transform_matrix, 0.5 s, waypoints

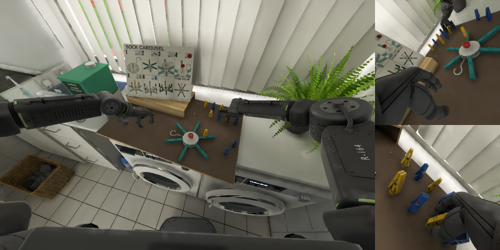R 654 -215 40, 1 -1 -100, 96 -27 1, 17, tips 13 25 104, 20 53 105, 5 54 105, -8 34 55, -18 33 50. L 525 220 124, 0 0 -100, -71 70 0, 36, tips 12 -15 104, 20 -63 105, 6 -64 105, -8 -34 55, -18 -33 50. Base. Head 2 49. Camera 133 4 585, 65 3 -76, 4 -100 0
right matrix: 0.270 0.963 0.006 0.654 0.963 -0.270 -0.007 -0.215 -0.005 0.007 -1.000 0.040; gripper: 0.017; thumb: 0.013 0.025 0.104; index: 0.020 0.053 0.105; middle: 0.005 0.054 0.105; ring: -0.008 0.034 0.055; little: -0.018 0.033 0.050
left matrix: -0.705 -0.709 -0.003 0.525 -0.709 0.705 -0.001 0.220 0.003 0.001 -1.000 0.124; gripper: 0.036; thumb: 0.012 -0.015 0.104; index: 0.020 -0.063 0.105; middle: 0.006 -0.064 0.105; ring: -0.008 -0.034 0.055; little: -0.018 -0.033 0.050
base: 0.000 0.000 0.000
head: 0.039 0.860

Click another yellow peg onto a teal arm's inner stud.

right matrix: 0.262 0.965 0.005 0.654 0.965 -0.262 -0.006 -0.215 -0.004 0.006 -1.000 0.038; gripper: 0.004; thumb: 0.013 0.029 0.104; index: 0.020 0.045 0.105; middle: 0.005 0.047 0.105; little: -0.018 0.032 0.050
left matrix: -0.705 -0.710 -0.003 0.524 -0.710 0.705 -0.001 0.220 0.003 0.001 -1.000 0.124; gripper: 0.035; thumb: 0.013 -0.015 0.104; middle: 0.006 -0.063 0.105; little: -0.017 -0.033 0.049
base: 0.000 0.000 0.001
